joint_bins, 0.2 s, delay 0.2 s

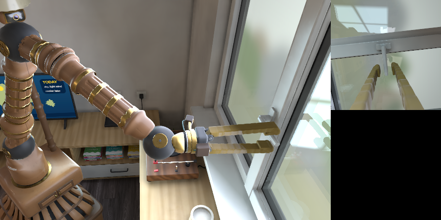R joints -10 23 91 -58 -42 -40, 1077 392 1378, 71 70 0, -2 2 100, 46. Camera 1183 -214 1875, -51 62 -60, 76 65 2

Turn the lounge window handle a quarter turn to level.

134 119 141 126 121 126 127
